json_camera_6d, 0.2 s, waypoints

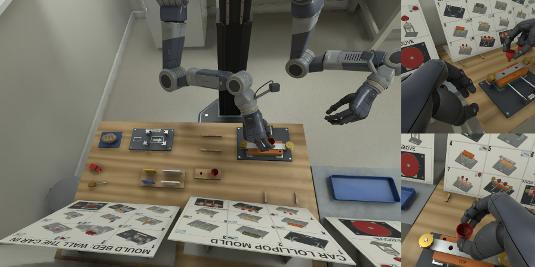R 246 26 754, 62 45 64, -17 88 -44, 24, tips 15 29 125, 24 68 126, 6 67 125, -10 42 56, -22 42 51. L 460 -66 747, -51 35 79, 29 -79 54, 16, tips 15 -31 124, 23 -62 125, 7 -62 125, -10 -40 66, -21 -39 60. Base. Camera 1647, -10 -46 -88
{"right": {"position": [0.246, 0.026, 0.754], "rotation": [0.764, -0.161, -0.625, -0.174, 0.881, -0.441], "gripper": 0.024, "thumb": [0.015, 0.029, 0.125], "index": [0.024, 0.068, 0.126], "middle": [0.006, 0.067, 0.125], "ring": [-0.010, 0.042, 0.056], "little": [-0.022, 0.042, 0.051]}, "left": {"position": [0.460, -0.066, 0.747], "rotation": [-0.811, -0.504, -0.298, 0.291, -0.788, 0.543], "gripper": 0.016, "thumb": [0.015, -0.031, 0.124], "index": [0.023, -0.062, 0.125], "middle": [0.007, -0.062, 0.125], "ring": [-0.010, -0.040, 0.066], "little": [-0.021, -0.039, 0.060]}, "base": [0.000, 0.000, 0.000]}

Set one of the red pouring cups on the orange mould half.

{"right": {"position": [0.276, 0.029, 0.778], "rotation": [0.767, -0.197, -0.611, -0.129, 0.885, -0.447], "gripper": 0.010, "thumb": [0.016, 0.040, 0.122], "index": [0.023, 0.061, 0.124], "middle": [0.007, 0.063, 0.124], "ring": [-0.010, 0.043, 0.056], "little": [-0.021, 0.041, 0.052]}, "left": {"position": [0.459, -0.066, 0.747], "rotation": [-0.810, -0.504, -0.298, 0.291, -0.788, 0.543], "gripper": 0.016, "thumb": [0.015, -0.031, 0.124], "index": [0.023, -0.063, 0.125], "middle": [0.007, -0.062, 0.125], "ring": [-0.010, -0.040, 0.066], "little": [-0.022, -0.039, 0.060]}, "base": [0.000, 0.000, 0.000]}
